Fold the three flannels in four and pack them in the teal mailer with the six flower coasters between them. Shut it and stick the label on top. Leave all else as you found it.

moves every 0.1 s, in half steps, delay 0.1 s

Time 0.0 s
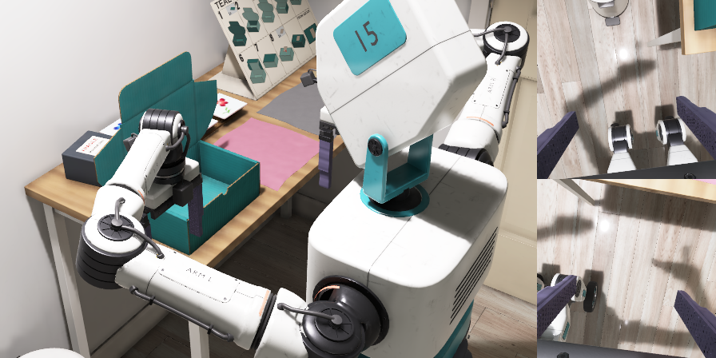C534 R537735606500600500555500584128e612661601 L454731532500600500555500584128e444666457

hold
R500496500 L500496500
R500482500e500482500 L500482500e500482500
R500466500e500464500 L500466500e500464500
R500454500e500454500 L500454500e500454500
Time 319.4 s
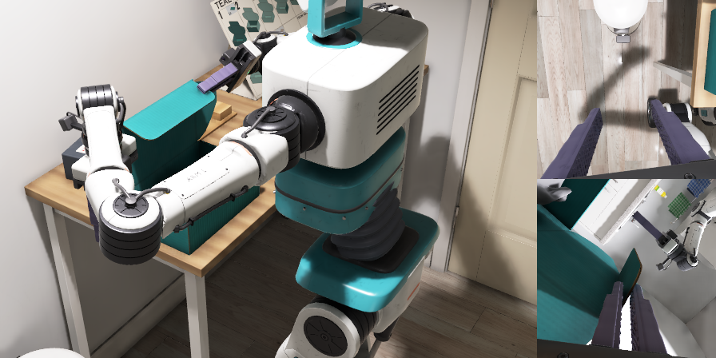C534 R459708645443500418544416469010e571693704 L426725542500600500545501589064e449668471

R502496500493500488500
R502494500488500483500
R502494500485500478511
R502496500483500476500
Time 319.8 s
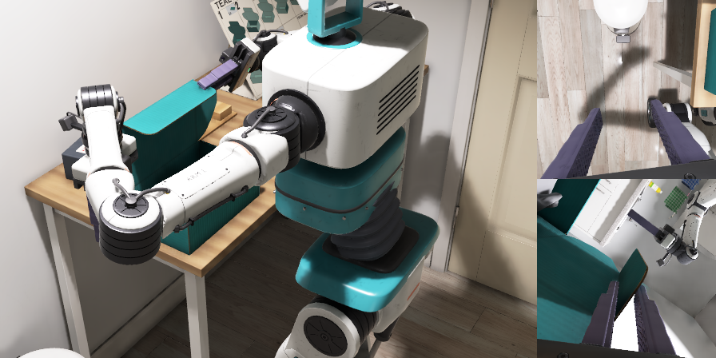C534 R459707645443500417533409477029e571692705 L426725542500600500545501589064e449668471

R502494500483500476508
R502494500483500476500
R502492499485500476504
R502494499488500481500
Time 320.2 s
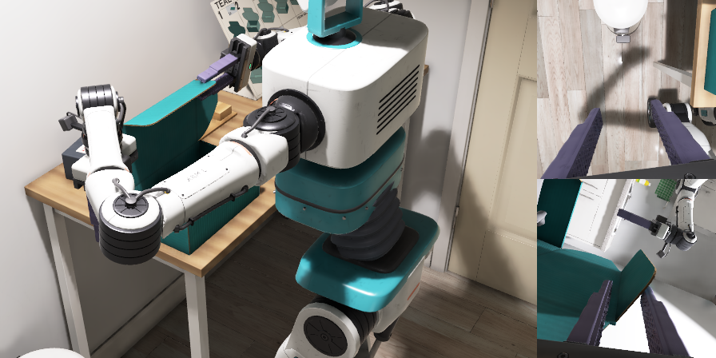C534 R460705645443500418516402489042e571690705 L426725542500600499545501589064e449668471

R500496498489500485500
R500498500
R500498500
hold
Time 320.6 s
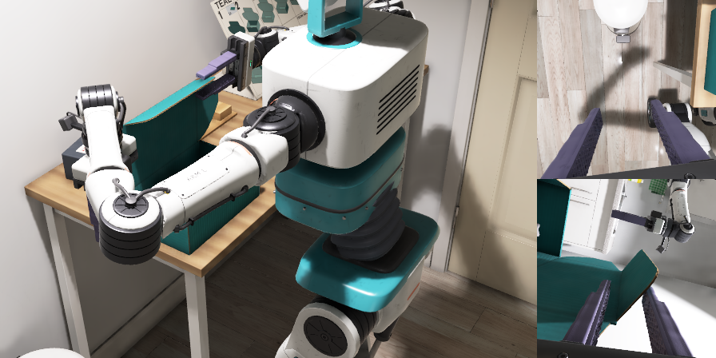C534 R460704645443500418509401494042e572690706 L426725542500600499545501589064e449668471

hold
hold
R498500501 L498500501
R495500503 L495500503 B498500500
R490500506 L490500506 B495500500
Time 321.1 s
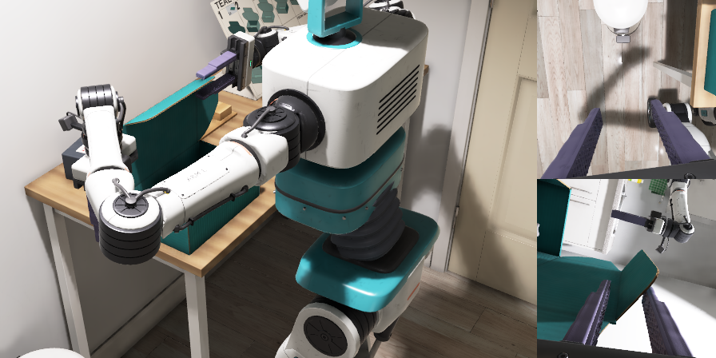C534 R460704645443500418509401494042e571690706 L426725542500600500545501589064e448668471

R488500507 L488500507 B492500500
R486500509e485494503 L486500509 B490500500
R483500512 L483500512 B489500500
R478500513 L478500513 B488500500
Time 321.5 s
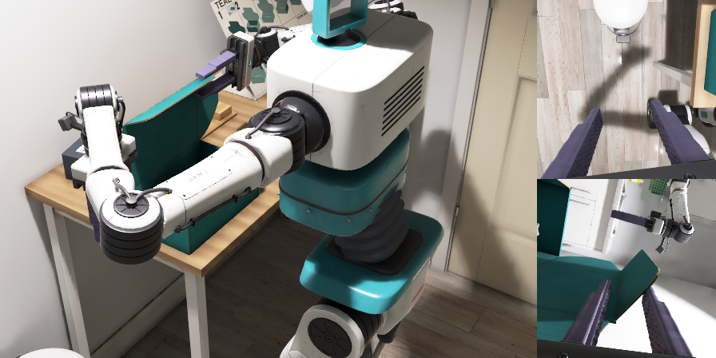C534 R460704645443500418509401494042e571689704 L426725542500600499545501589064e449668472

R476502515 L476500515 B486500500
R476502517 L476500517 B485500500
R476500517 L476500517 B485500500
R474500516 L474500516 B485500500
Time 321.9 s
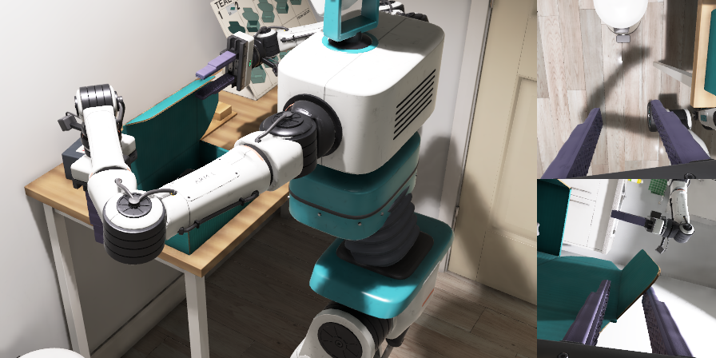C534 R460704645444500417509401494042e571690701 L426725542500600499545501589064e450668472

R474500516 L473500518 B485500500
R476500517 L476500517 B485500500
R476500515 L478500515 B486500500
R478500513 L478500513 B487500500
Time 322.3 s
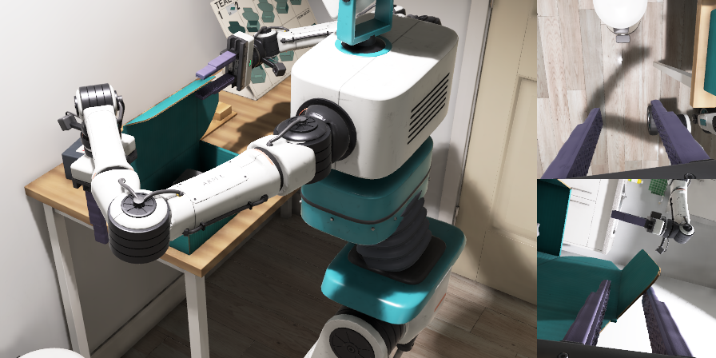C534 R460704645443500417509401494042e571691697 L426725542500600499545501589064e452668473

R481500512 L481500512 B489500500
R485500511 L485500511 B491500500
R488500509 L488500509 B493500500
R490502508 L490500506 B494500500
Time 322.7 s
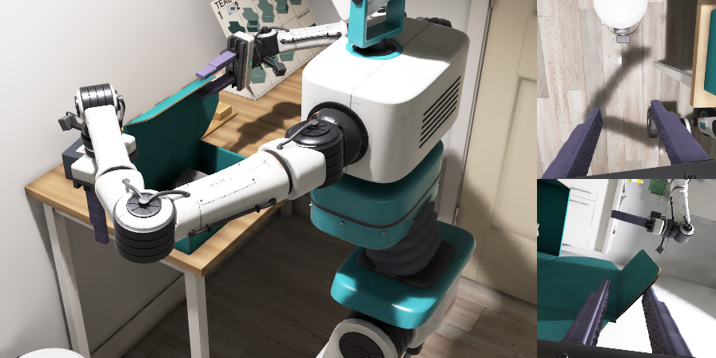C534 R460704645443500417509401494042e571691693 L426725542500600499545501589064e453669474

L493500503
R498500500
hold
hold
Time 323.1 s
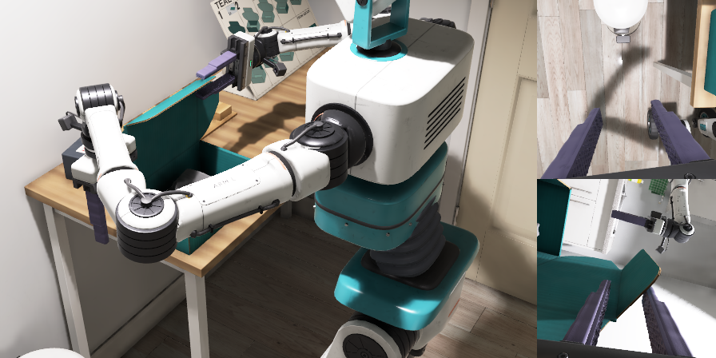C534 R460704645443500418509401494042e571691692 L426725542500600499545501589064e454669474

hold
R507496512 L499500504501496496500
R515494524 L496500507502492490497
R521492534 L496498509503490486500
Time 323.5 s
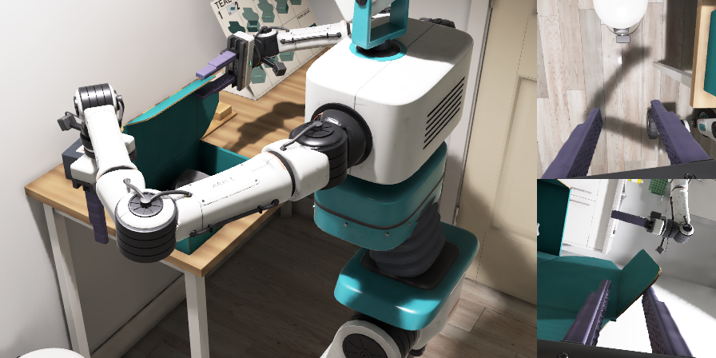C534 R461704647443500418509401494042e573691693 L425725543502600500543499590064e453669475

R523492534502500500497 L496498509503488486500
R521492532505498505500 L495500511506486485500
R518496527509498512495 L495498513506484483494
R517500524515498516500 L493498515504482482500
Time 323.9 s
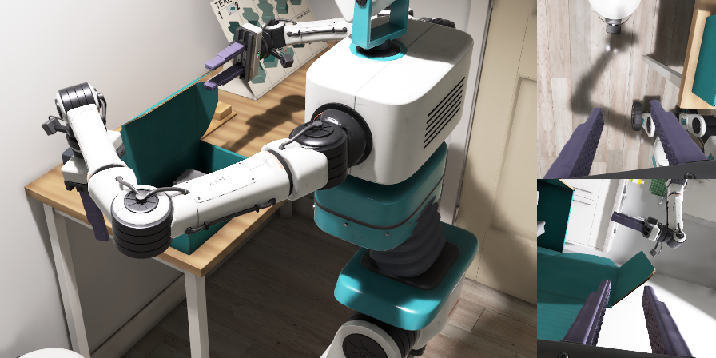C534 R465702653444501417511401492042e575689693 L425725545512599503536493593061e452669477

R517500524516496518497 L493498515505482481497
R518498527518496519500 L492498517507482479500
R518498527518496519497 L492498517507480477496
R520498529518496521500 L492496519505478477500
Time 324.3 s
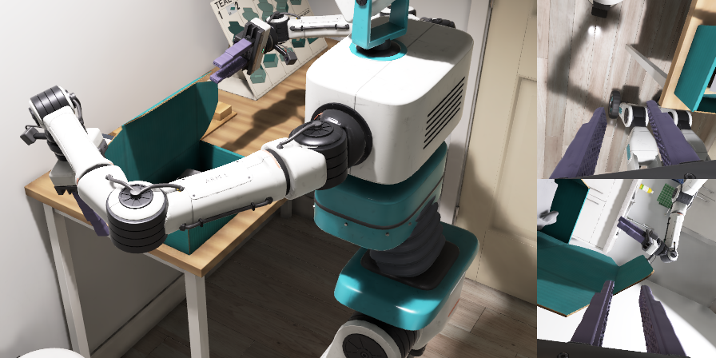C534 R469702659445504416526406479031e577688694 L423724548528595511519483597049e449671482

R520502529520496521500 L491496521505478477497
R515506526520496521500 L491496521508478475500
R509508525521496523500 L489496520508478475496
R507510522521496523500 L489496520506476475500
